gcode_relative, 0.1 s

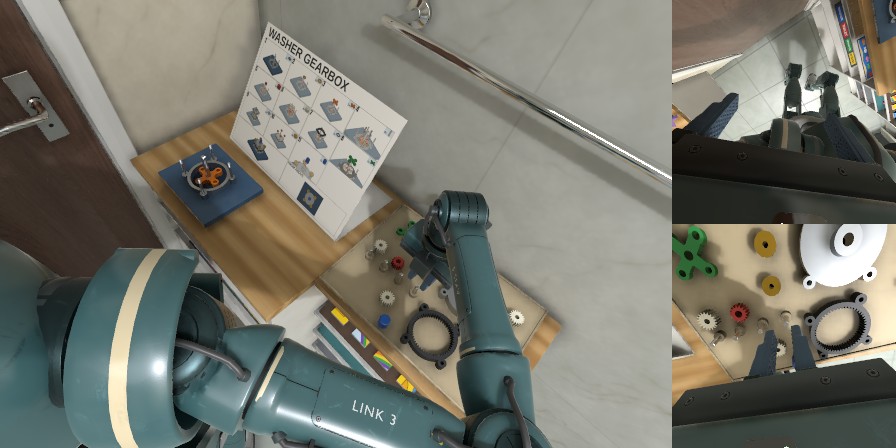R 244 -556 75, 0 0 -100, -76 -65 0, 20. L 240 243 454, 0 0 -100, 0 -100 0, 110. Base. Camera -56 -344 679, 57 -7 -82, -2 -100 8

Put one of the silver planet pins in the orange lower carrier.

T1 G91 G1 X-0.1 Y-0.5 Z-2.3
